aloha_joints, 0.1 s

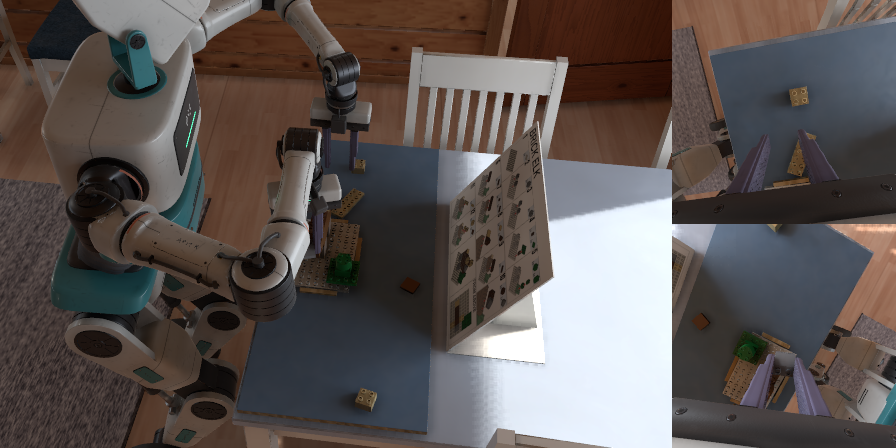R joints 95 32 -91 119 -85 90 -16, 360 -90 154, 0 0 -100, -97 -23 0, 30. L joints 92 54 -101 113 -92 81 -38, 419 235 85, 0 0 -100, 99 -12 0, 45. Torso joints 302. Base. Camera 438 -1028 1224, -1 68 -73, 100 3 1
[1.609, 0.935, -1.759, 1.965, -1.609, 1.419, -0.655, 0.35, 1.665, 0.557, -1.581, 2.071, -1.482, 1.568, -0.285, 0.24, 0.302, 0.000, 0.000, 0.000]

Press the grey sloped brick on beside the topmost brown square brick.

[1.606, 0.935, -1.760, 1.964, -1.612, 1.415, -0.656, 0.35, 1.681, 0.505, -1.575, 2.031, -1.467, 1.571, -0.126, 0.00, 0.304, 0.000, 0.000, 0.000]
